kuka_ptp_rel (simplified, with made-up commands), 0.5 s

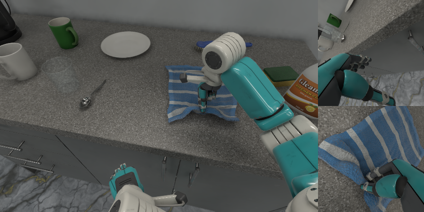R joints 30 44 -9 106 46 -115 45, 310 -249 945, -45 23 -87, 77 -41 -50, 0, tips 8 24 83, 12 35 83, 1 34 83, -7 28 37, -14 28 34. L joints 12 4 -66 134 -28 -115 51, 207 -25 915, 0 0 -100, -100 0 0, 63, tips 10 8 81, 14 -69 82, 3 -70 83, -8 -70 80, -19 -69 68. Torso joints 399. Camera 104 -34 1285, 59 -26 -77, -41 -91 0

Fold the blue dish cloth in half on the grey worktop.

R: PTP_REL {A1 25.98, A2 0.56, A3 -21.37, A4 -34.35, A5 10.74, A6 2.86, A7 -9.56}
R: GRIP(0.0)
L: PTP_REL {A1 -0.10, A2 0.11, A3 -0.07, A4 -0.02, A5 -0.04, A6 0.14, A7 0.10}
